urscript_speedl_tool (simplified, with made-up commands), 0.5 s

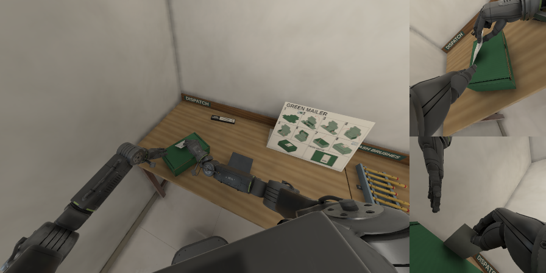R -103 591 458, -54 53 66, -34 -85 41, 0, tips 13 35 104, 19 43 105, 5 43 105, -9 35 47, -18 35 43. L -240 606 348, -4 99 -13, -27 -14 -95, 25, tips 47 -87 62, 23 -121 81, 4 -129 86, -15 -122 81, -34 -103 72. Base. Head -16 49. Camera 731, 0 75 66, 100 0 0

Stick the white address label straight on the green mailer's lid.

right: speedl(in_tool([-0.001, -0.064, 0.005, 0.00, 0.00, 0.00]), a=5)
right: rq_move(255)
right: set_thumb([0.000, 0.000, 0.000])
right: set_index([0.000, 0.000, 0.000])
right: set_middle([0.000, 0.000, 0.000])
right: set_ring([0.000, 0.000, 0.000])
right: set_little([0.000, 0.000, 0.000])
left: speedl(in_tool([0.000, 0.000, 0.000, 0.00, 0.00, 0.00]), a=5)
left: rq_move(176)
left: set_thumb([0.000, 0.000, 0.000])
left: set_index([0.000, 0.000, 0.000])
left: set_middle([0.000, 0.000, 0.000])
left: set_ring([0.000, 0.000, 0.000])
left: set_little([0.000, 0.000, 0.000])
set_base([0.000, 0.000, 0.000])
set_head([0.00, 0.00])
